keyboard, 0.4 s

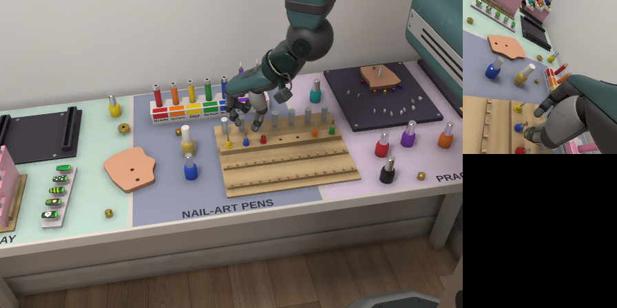R 1 603 733, 0 100 0, -88 0 47, 11, tips 15 29 125, 15 65 125, 6 44 74. Base. Camera 674, -3 68 73, 100 5 0

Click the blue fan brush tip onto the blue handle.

> f1 s1
